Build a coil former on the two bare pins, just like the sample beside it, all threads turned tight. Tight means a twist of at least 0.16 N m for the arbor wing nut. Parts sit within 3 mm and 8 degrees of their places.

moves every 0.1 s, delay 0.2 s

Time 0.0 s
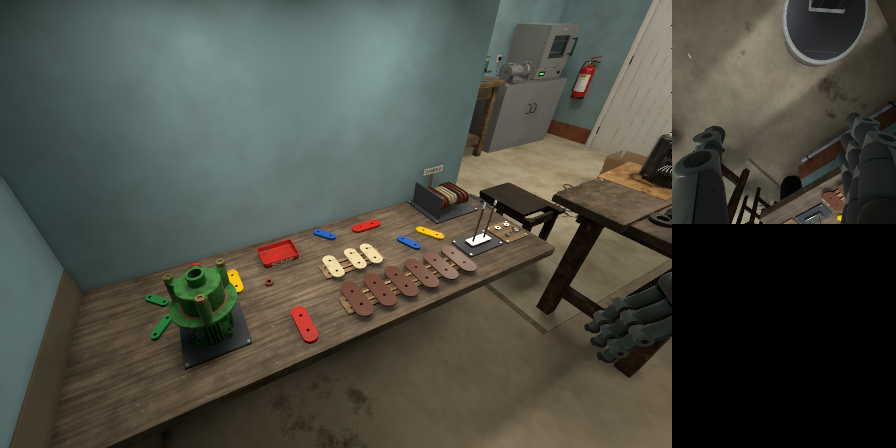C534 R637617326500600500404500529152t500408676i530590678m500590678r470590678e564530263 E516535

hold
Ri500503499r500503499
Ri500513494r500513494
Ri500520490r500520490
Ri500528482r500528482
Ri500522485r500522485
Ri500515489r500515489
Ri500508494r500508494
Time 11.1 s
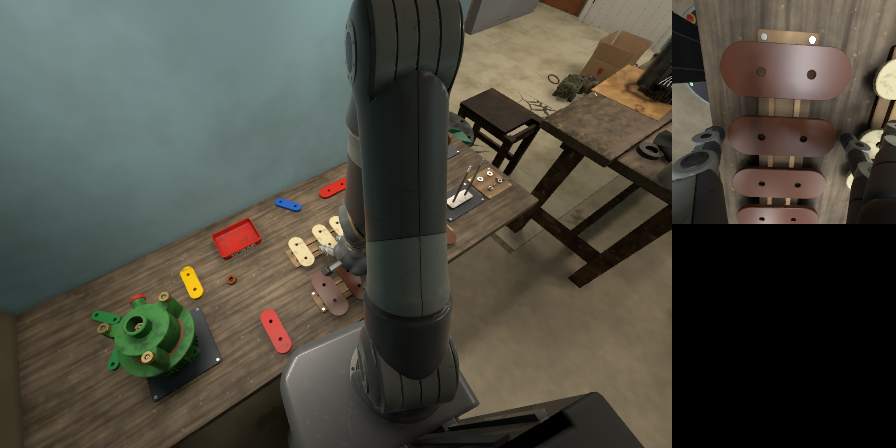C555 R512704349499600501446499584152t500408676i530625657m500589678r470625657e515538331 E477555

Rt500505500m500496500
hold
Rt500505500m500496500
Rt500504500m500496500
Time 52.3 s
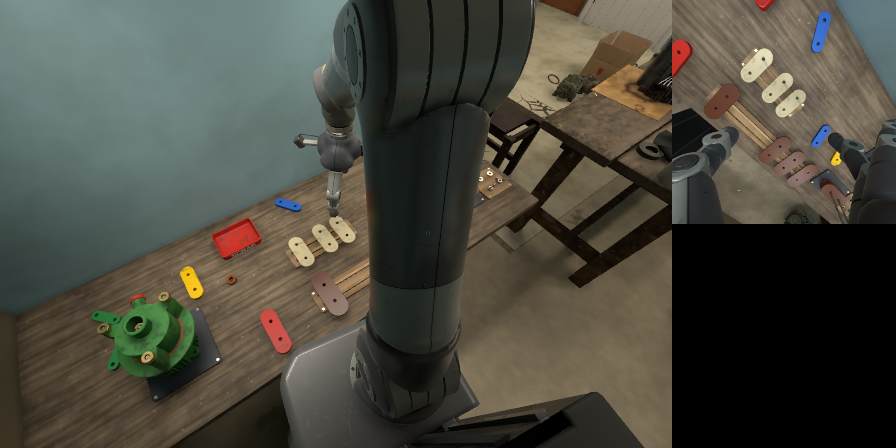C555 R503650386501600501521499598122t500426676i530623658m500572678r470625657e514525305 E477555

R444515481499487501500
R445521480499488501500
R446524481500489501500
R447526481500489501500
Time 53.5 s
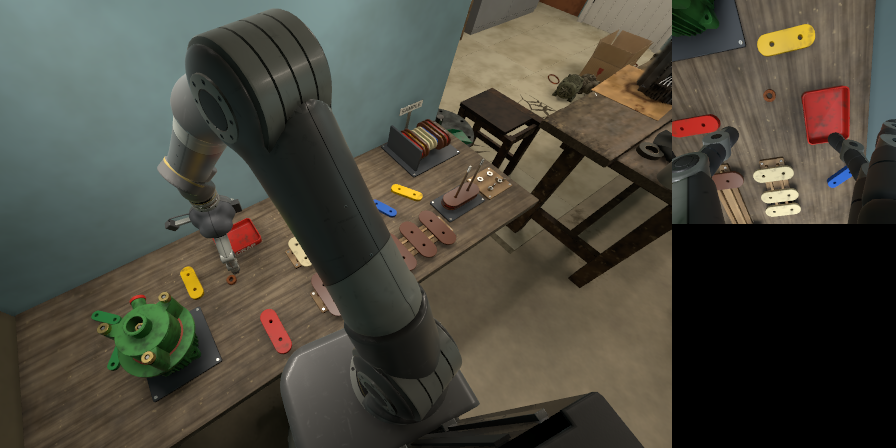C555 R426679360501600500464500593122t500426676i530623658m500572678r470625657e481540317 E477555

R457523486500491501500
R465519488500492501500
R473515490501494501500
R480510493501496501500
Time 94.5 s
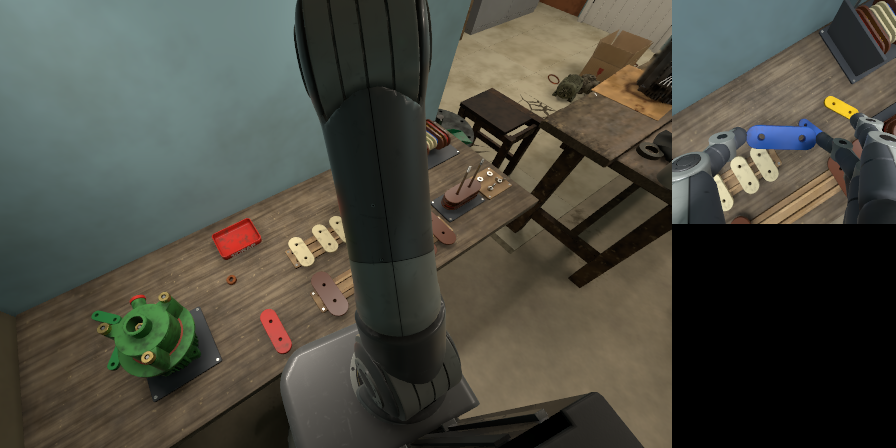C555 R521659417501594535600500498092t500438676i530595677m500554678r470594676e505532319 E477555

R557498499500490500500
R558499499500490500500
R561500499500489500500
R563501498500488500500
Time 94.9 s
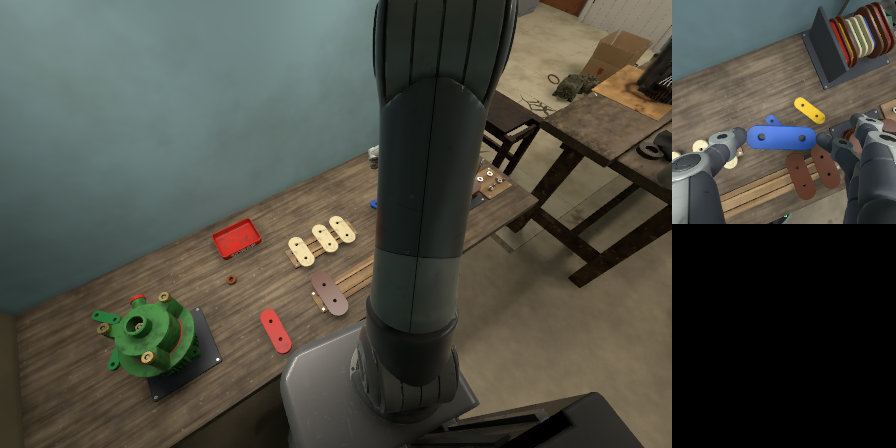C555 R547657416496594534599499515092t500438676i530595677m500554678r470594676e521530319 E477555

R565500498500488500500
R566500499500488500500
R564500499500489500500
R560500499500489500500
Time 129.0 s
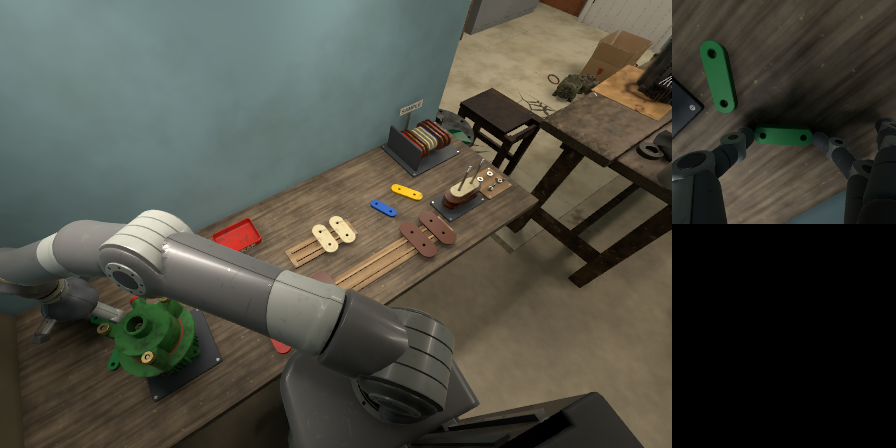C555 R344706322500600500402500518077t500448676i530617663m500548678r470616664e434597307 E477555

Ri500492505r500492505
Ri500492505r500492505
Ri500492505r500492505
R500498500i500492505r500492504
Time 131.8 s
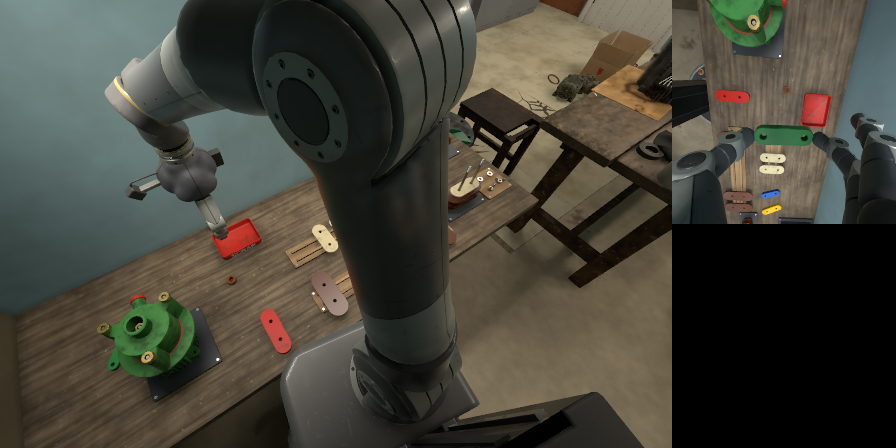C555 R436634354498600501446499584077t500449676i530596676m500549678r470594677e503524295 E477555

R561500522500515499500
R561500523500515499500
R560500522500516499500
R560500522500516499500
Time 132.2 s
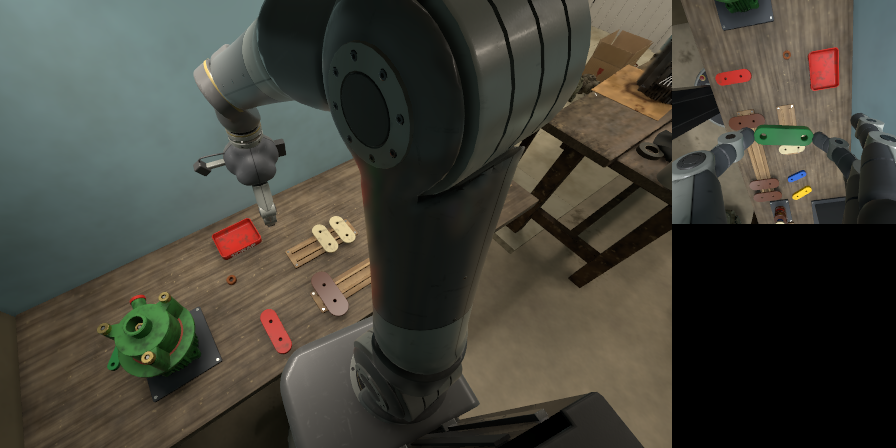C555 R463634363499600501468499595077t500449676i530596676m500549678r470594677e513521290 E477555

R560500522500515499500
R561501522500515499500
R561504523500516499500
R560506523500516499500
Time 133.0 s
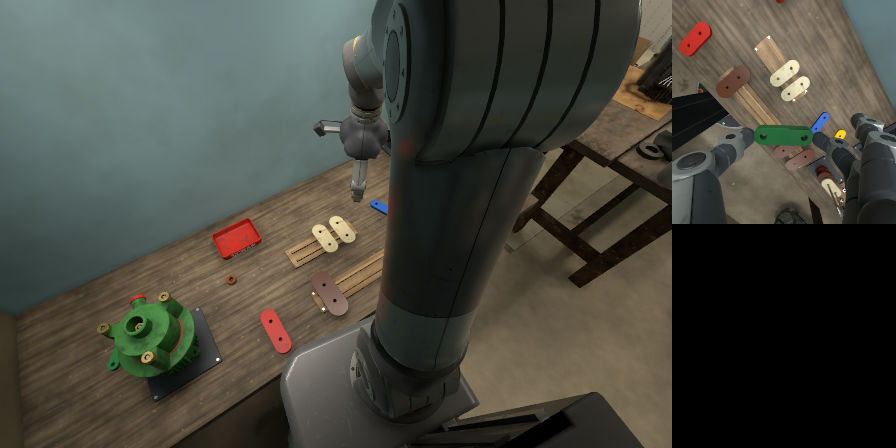C555 R514637381499600500513500599077t500449676i530596676m500549678r470594677e520522294 E477555

R559513522500516499500
R559513522501516499500
R559512521501515499500
R559512521501515499500
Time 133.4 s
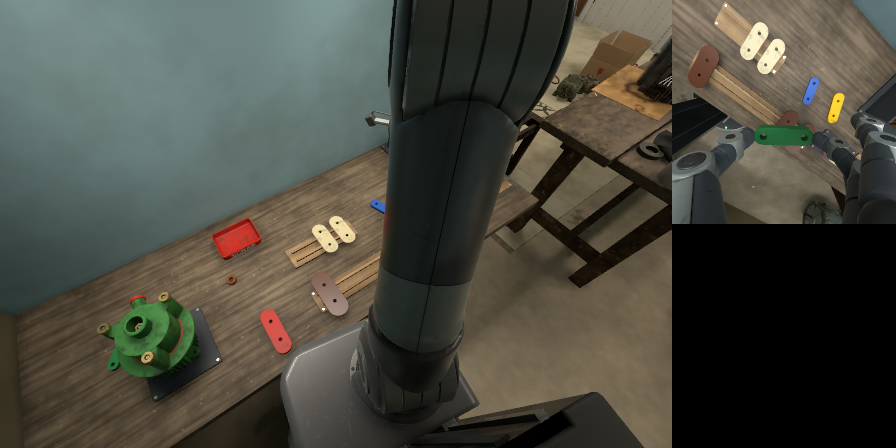C555 R541642390499600500537500593077t500449676i530596676m500549678r470594677e522525306 E477555

R560513522501515499500
R559513522501515499500
R559513522501515499500
R558512521501515500500
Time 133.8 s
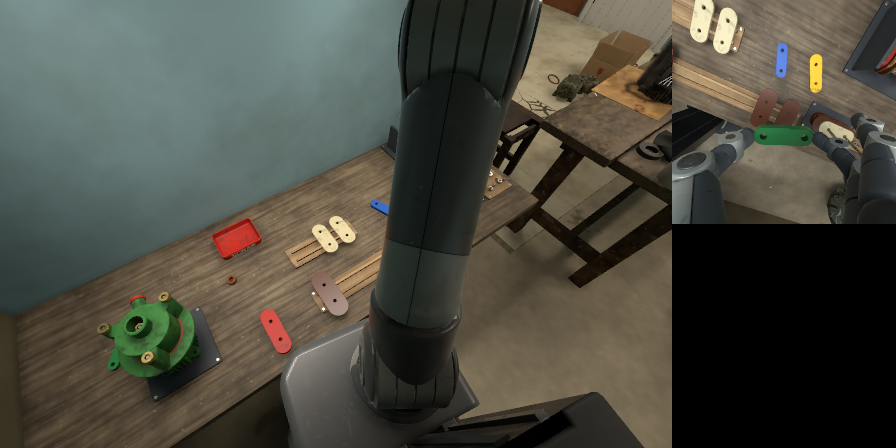C555 R571649401500600500560500580077t500449676i530596676m500549678r470594677e527532322 E477555

R555511520501515500500
R550511519501513499500
R541509516501511499500
R532507513501509499500
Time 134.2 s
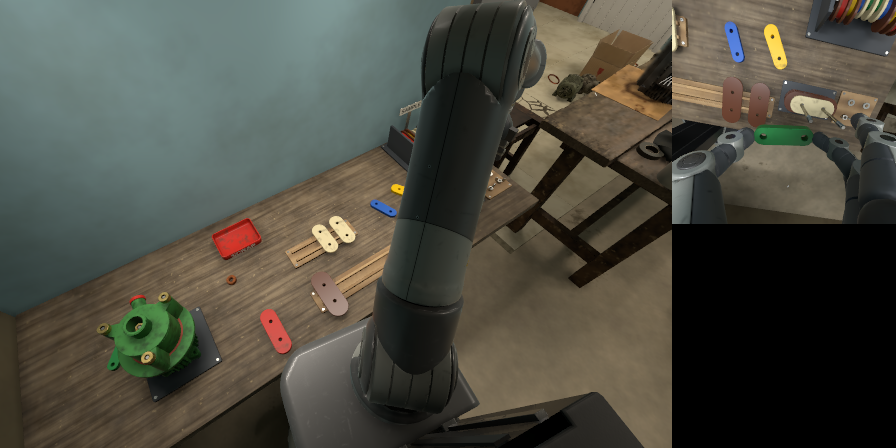C555 R597654409500600500577500564077t500449676i530596676m500549678r470594677e538544337 E477555

R522504509501506499500
R514503506501503499500
R507501503
R502500501501501500500
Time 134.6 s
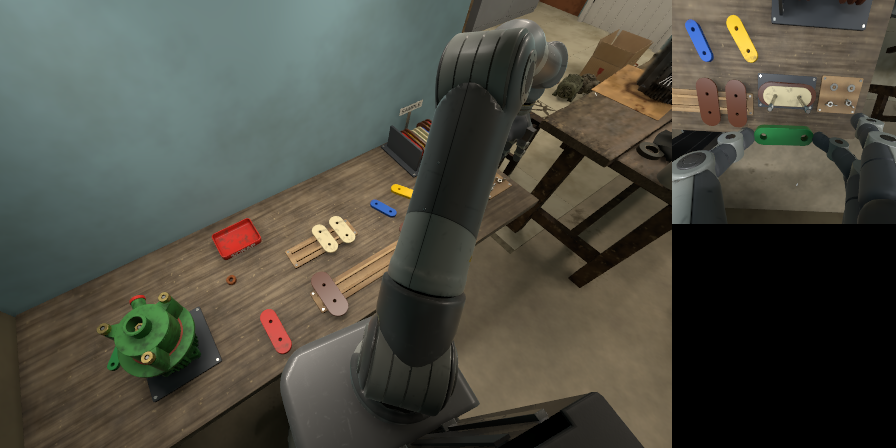C555 R610657414501600500584499554077t500449676i530596676m500549678r470594677e546554345 E477555

hold
hold
hold
hold
hold
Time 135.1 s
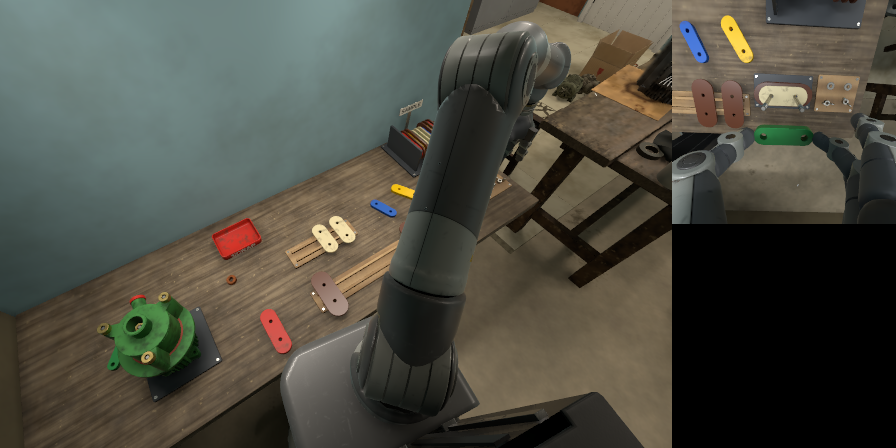C555 R611657415501600501585499553077t500449676i530596676m500549678r470594677e548555346 E477555

R495499506
R491498512
R489499515
R489501514
R493504508500501500500
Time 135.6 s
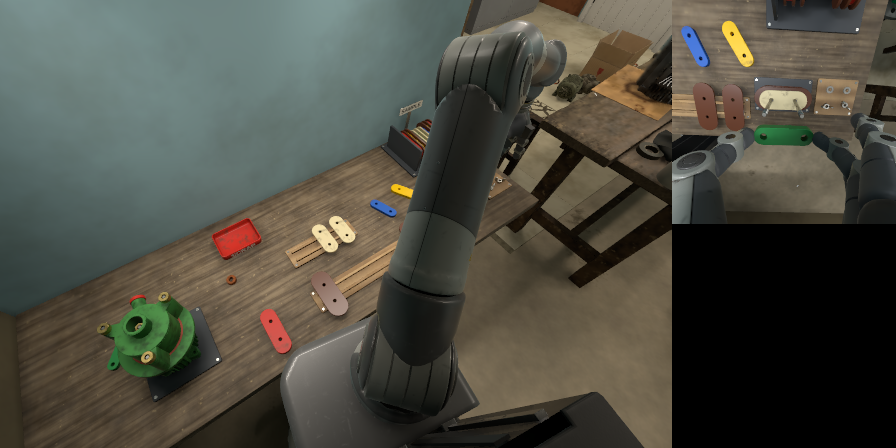C555 R610657417501600501585499553077t500449676i530596676m500549678r470594677e547556347 E477555

R497506503
R500507500
R500506500
hold
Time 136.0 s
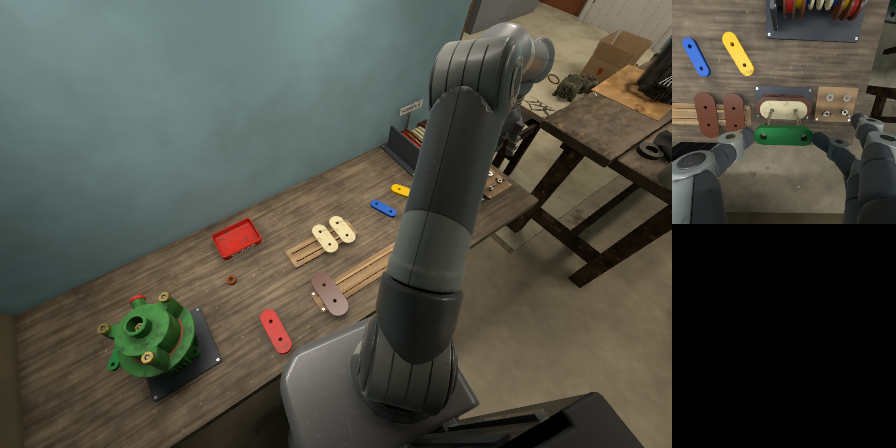C555 R606658421501600501585499552077t500449676i530596676m500549678r470594677e546558349 E477555

hold
R500500500
hold
hold
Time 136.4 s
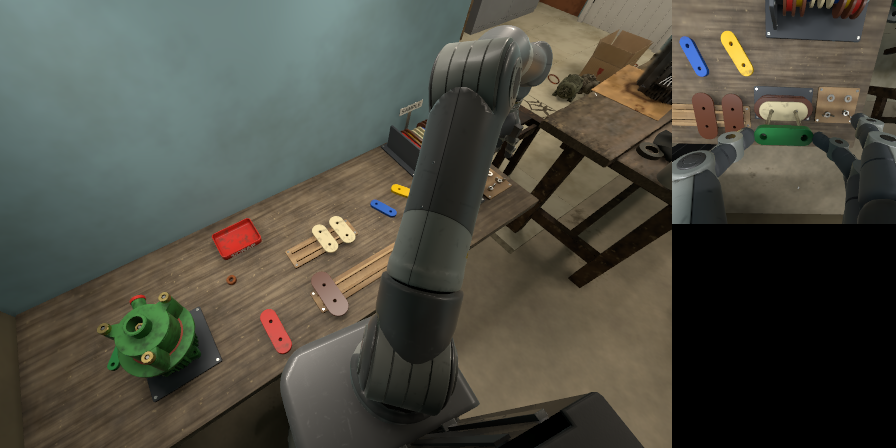C555 R606660421501600501585499552077t500449676i530596676m500549678r470594677e546558349 E477555

hold
R500509499
R500517499501500501500
R500519499505500503500
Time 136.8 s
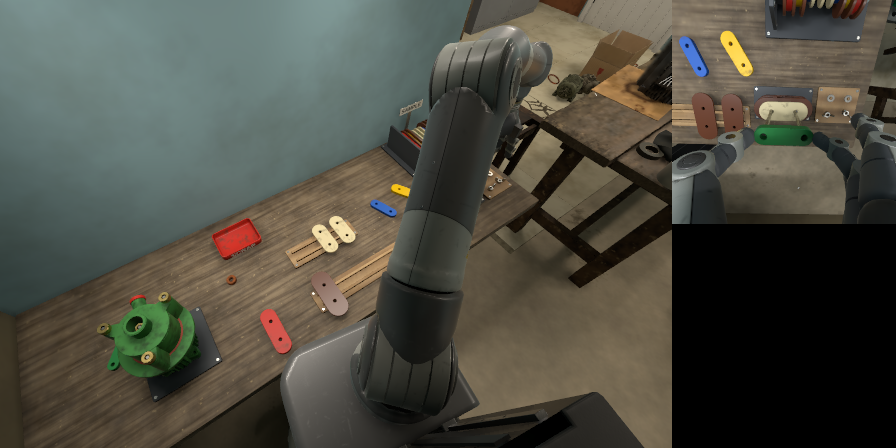C555 R606660422501600501585499553077t500449676i530596676m500549678r470594677e546559349 E477555

R501516499508500504500
R501513498509500505500
R500513499509500506500
R501512499509500506500
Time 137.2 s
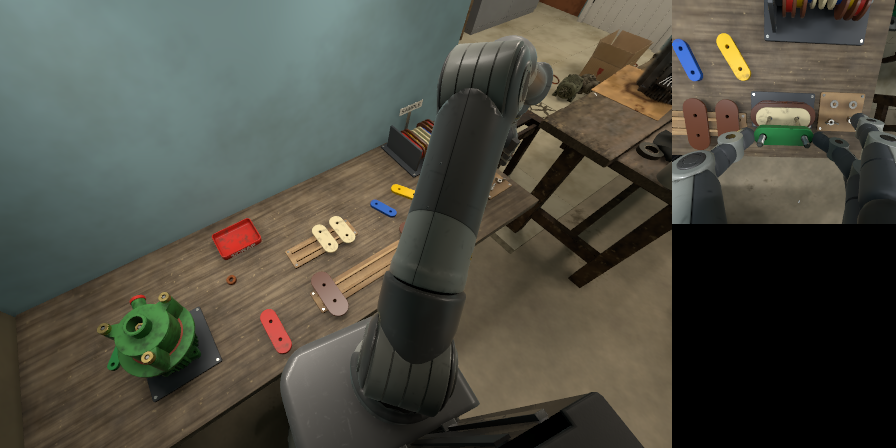C555 R606668421496600509585498553077t500449676i530596676m500549678r470594677e549559349 E477555

R502512498509500505500
R501512498509500505500
R500512499509500506500
R501512499509500506500
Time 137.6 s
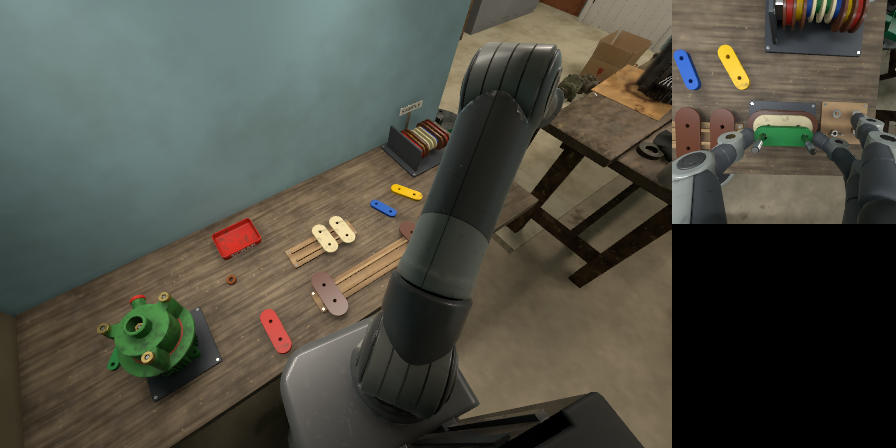C555 R607673421489597520585499553077t500449676i530596676m500549678r470594677e555557344 E477555

R502514498509500506500i500499500
R502519498507500506500
R502520499506500505500
R500519499
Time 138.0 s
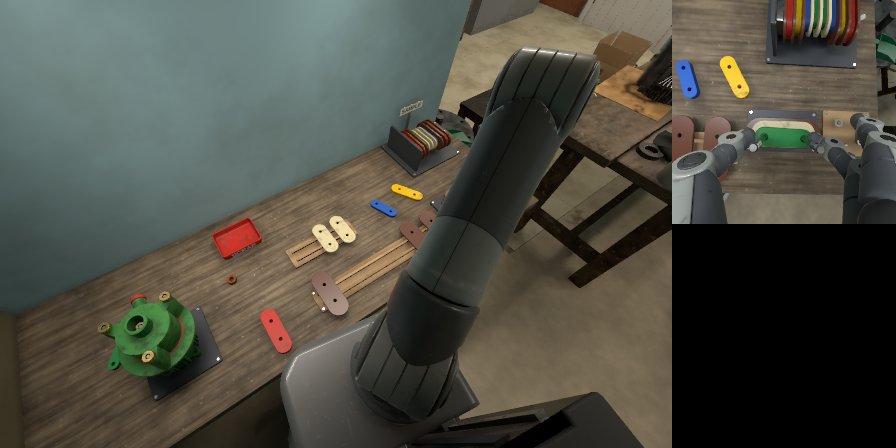C555 R607678421480591535585498553068t500450676i530595676m500541677r470594677e564557340 E477555

R500516500
R500513500
hold
hold
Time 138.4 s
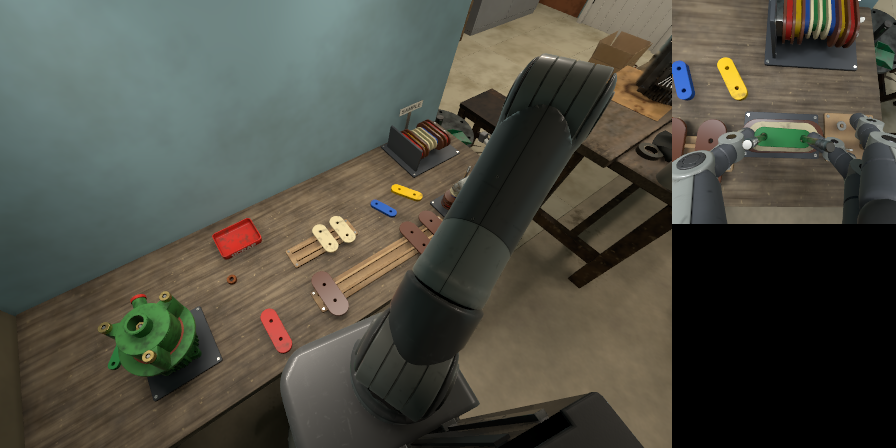C555 R607682421478589540585497553068t500449675i530594676m500541676r470594677e569559339 E477555

R500512499t500504500m500497500
R500511500t500501500m500500501
R500503500t500499500m500501502
R500493499496500502500t500498501m500503503
R500486501492500499500t500497501m500505502
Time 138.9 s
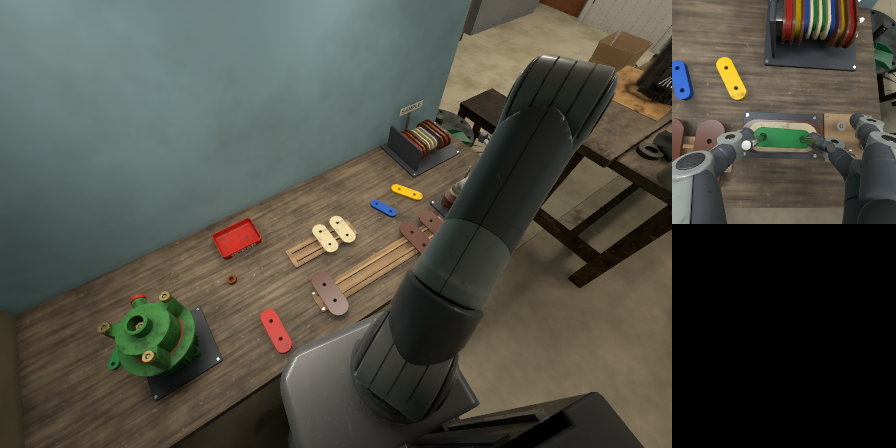C555 R607682421479589540585496553070t500448676i530594676m500541676r470594677e569559338 E477555

R499482502487500494500t500488501i500509496m500513501r500509496
R497481503484500491500t500476501i500519490m500527500r500517491
R497481504483500490500t500476500i500523486m500526500r500517491
R498481503482500489500t500483499i500519487m500519499r500516489
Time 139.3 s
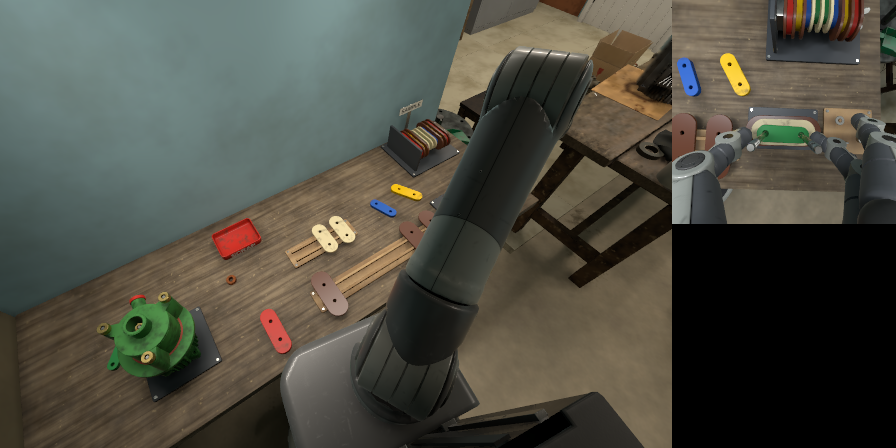C555 R607676421483595528585500553084t500442677i530599675m500549679r470598675e563558341 E477555

R498477502483500489500t500493498i500512491r500513490
R493464501488498492500t500500499i500508493r500511491
R487454497493495495500t500503500m500502500r500509493
R469466488497488497500t500502500i500502498
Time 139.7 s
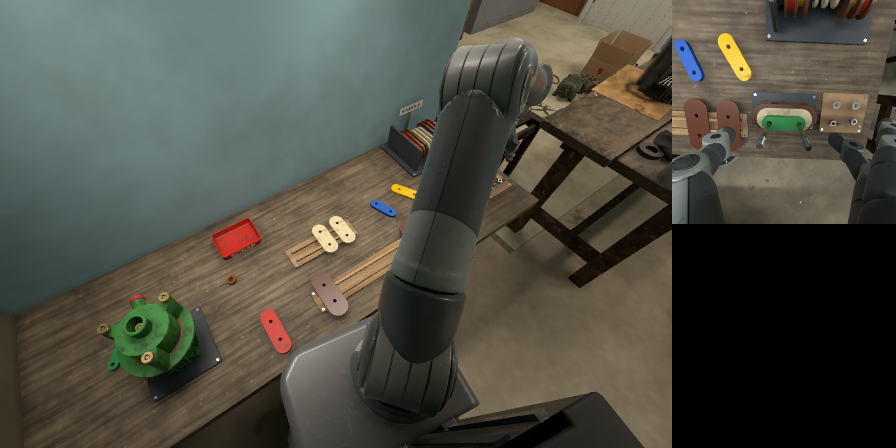C555 R606667421497600504585500553126t500422676i530621660m500572678r470617663e550560348 E477555

R450486483499480499500i500503497
R442497481499477500500i500503497
R442499480499477500500i500505496
R442499479499477500500i500503497
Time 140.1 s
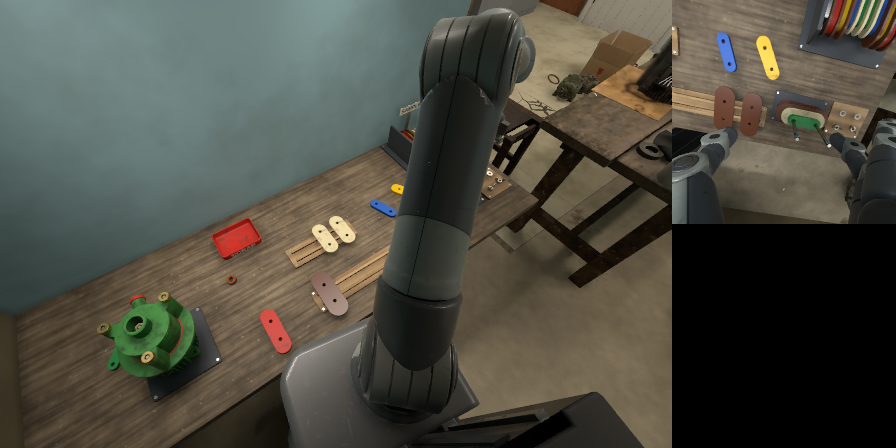C555 R590655416500600501571499571126t500425676i530620661m500574678r470625657e540549342 E477555

R441499480499477500500
R441500480499477500500i500505496
R442501480499477501500i500505496
R443504480499478501500
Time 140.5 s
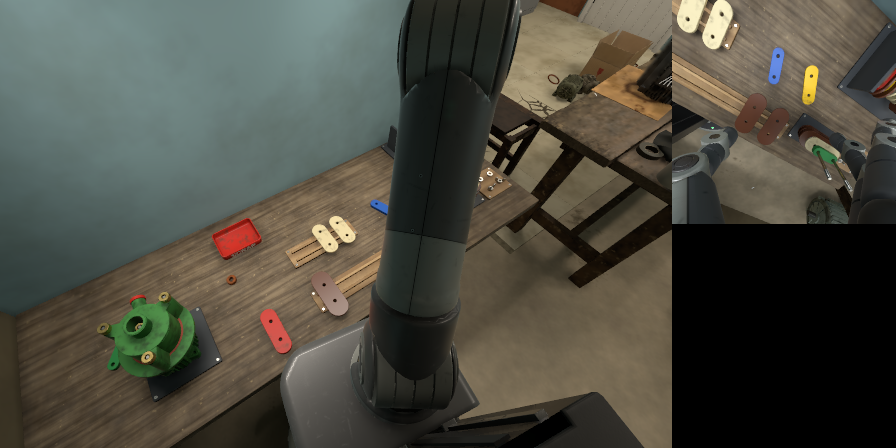C555 R564655408501600501541499591126t500425676i530619662m500574678r470624657e529537330 E477555

R444509481499478500500
R446517482500479500500
R448525482500480501500
R451532483499481501500
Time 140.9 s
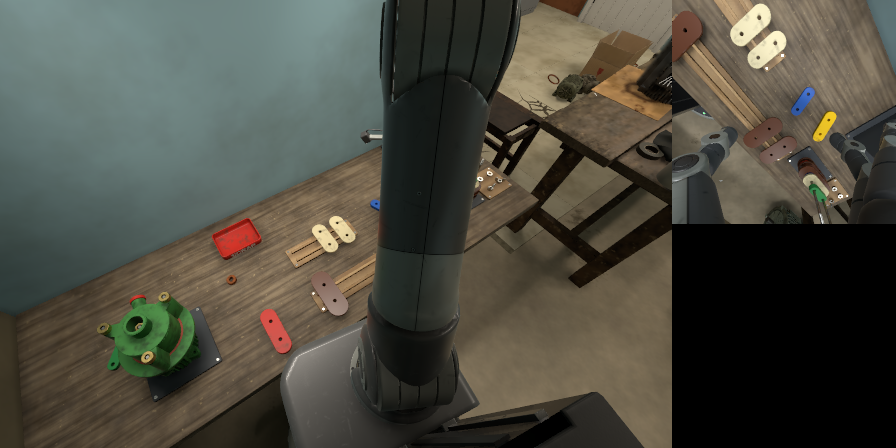C555 R538658399501600501507499600126t500425676i530624657m500574678r470624657e522531321 E477555

R454536484500482500500
R455537484500482500500
R455536484500483501500
R459534486500484501500
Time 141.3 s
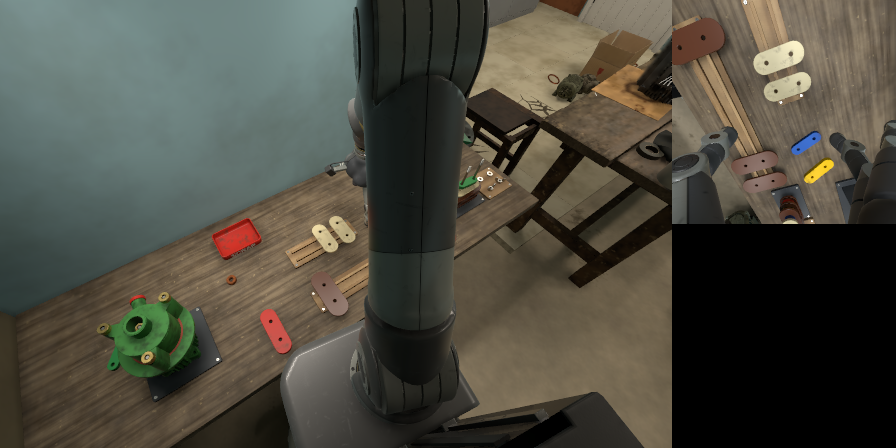C555 R516673392501600501478499597126t500425676i530625657m500574678r470624657e516532322 E477555

R464530487500485501500
R469525489500488501500
R476520491501491500500
R483514494501494500500
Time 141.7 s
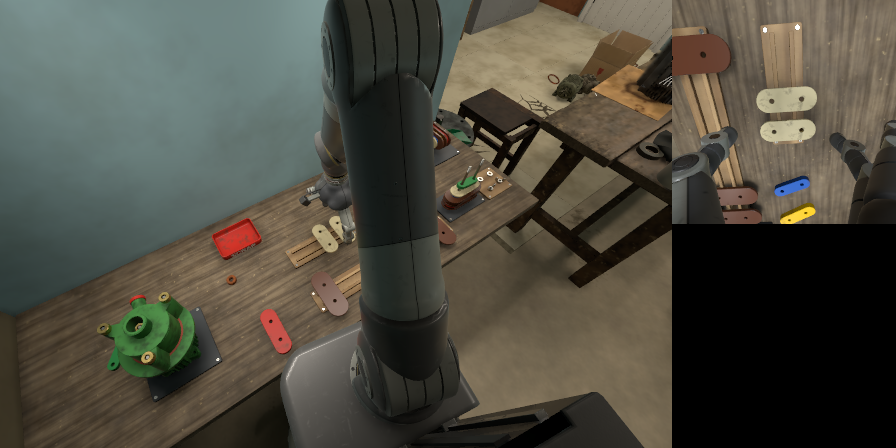C555 R499687386500600500455500589126t500425676i530625657m500574678r470624657e510537329 E477555

R489508496500496501500
R495504498
R499501500500499500500
R500500500
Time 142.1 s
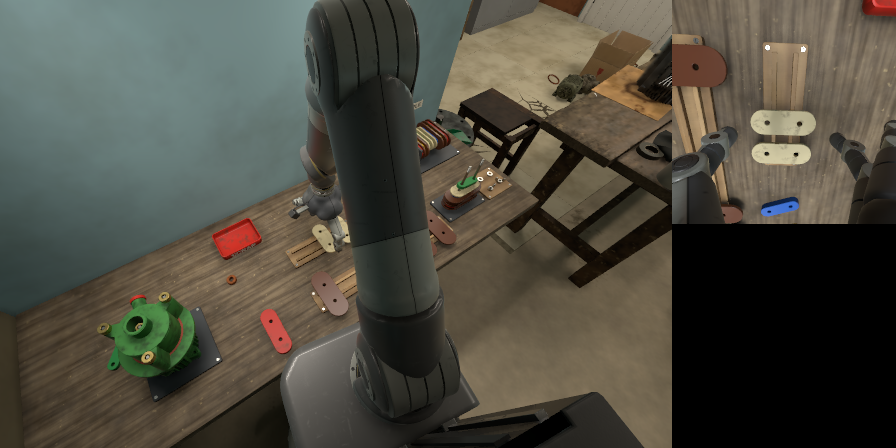C555 R492693384500600501447499585126t500425676i530625657m500574678r470624657e506540332 E477555

hold
hold
R500508500
R499517500500499500500
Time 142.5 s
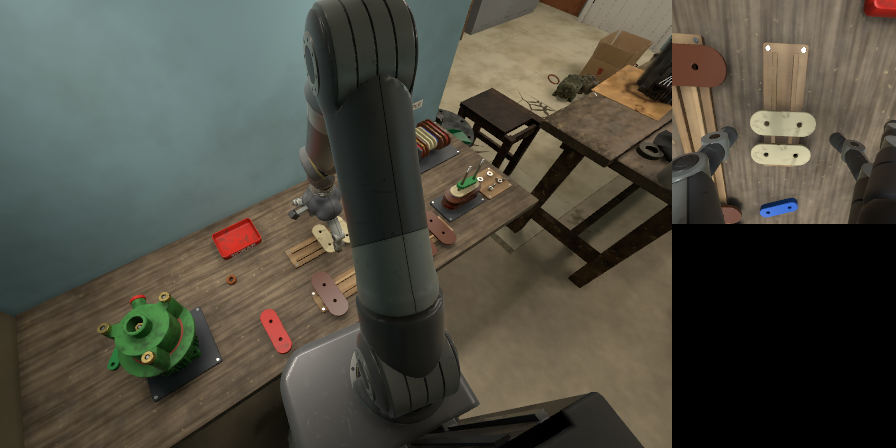C555 R491693384500600501447499585126t500425676i530625657m500574678r470624657e505540332 E477555

R499521500
R500520500
R501516500
R500512500
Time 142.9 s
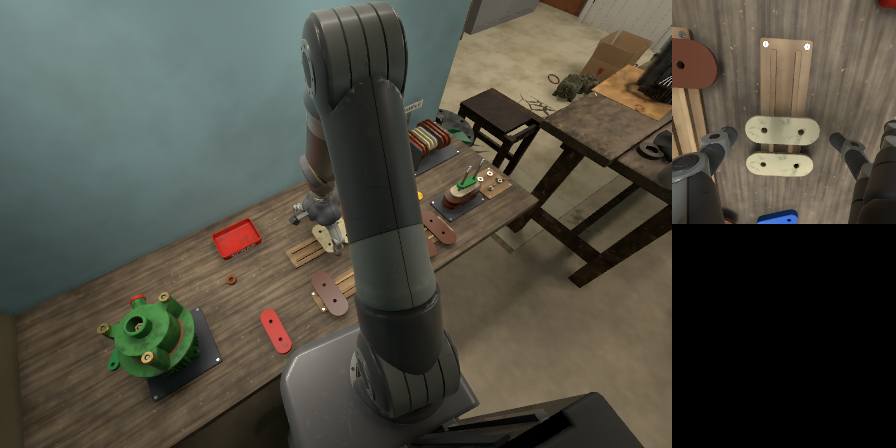C555 R491700384500600501446500584126t500425676i530625657m500574678r470624657e504544336 E477555

R500506500
hold
hold
Rt500504500m500496500
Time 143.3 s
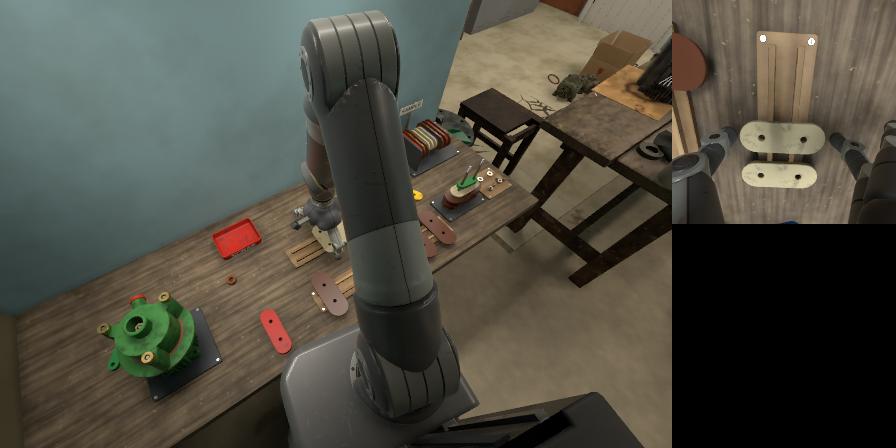C555 R491705384500600501446499584126t500425676i530625657m500574678r470624657e503547340 E477555

Rt500505500m500495500
Rm500495500
Rm500495500
Rt500502500m500495500
Rt500502500m500495500
